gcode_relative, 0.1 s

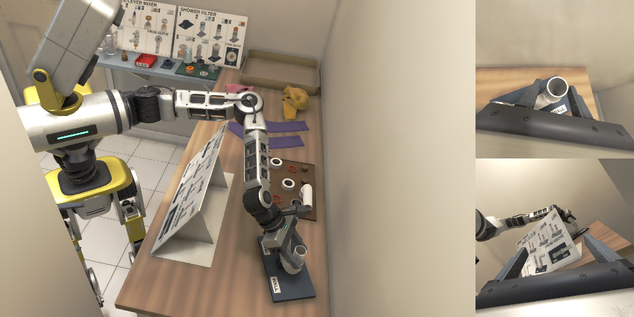R 216 -59 136, 46 85 26, 85 -34 -41, 110. L 577 444 141, 58 40 -71, 57 -82 0, 53. Base. Camera 878 -15 923, -61 43 -67, 50 86 10

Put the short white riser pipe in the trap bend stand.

T2 G91 G1 X-0.2 Y0.0 Z0.3 A0.0 B0.0 C0.0 S54.5
